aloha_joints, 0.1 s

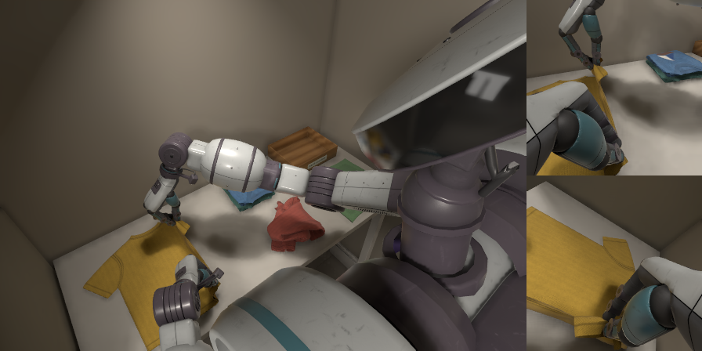R joints 61 10 -48 76 54 -83 -37, 723 87 889, -1 -21 -98, 15 97 -21, 0, tips 23 49 154, 33 67 156, 6 61 154. L joints 3 23 -12 129 27 -68 34, 480 97 851, -2 -47 -88, -100 2 1, 0, tips 21 -49 154, 25 -67 156, 9 -56 78. Torso joints 539. Base. Camera 1 269 1701, 58 -45 -68, -62 -78 -2
[0.050, 0.398, -0.214, 2.252, 0.472, -1.179, 0.587, 0.00, 0.021, -0.049, 0.154, 0.025, -0.067, 0.156, 0.009, -0.056, 0.078, 1.070, 0.167, -0.832, 1.329, 0.946, -1.456, -0.649, 0.00, 0.023, 0.049, 0.154, 0.033, 0.067, 0.156, 0.006, 0.061, 0.154, 0.539, 0.000, 0.000, 0.000]

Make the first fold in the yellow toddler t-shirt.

[0.015, 0.426, -0.161, 2.222, 0.599, -1.088, 0.557, 0.00, 0.024, -0.079, 0.143, 0.030, -0.037, 0.143, 0.009, -0.056, 0.078, 1.109, 0.113, -0.874, 1.248, 0.945, -1.487, -0.695, 0.00, 0.024, 0.078, 0.142, 0.029, 0.046, 0.147, 0.007, 0.052, 0.149, 0.539, 0.000, 0.000, 0.000]
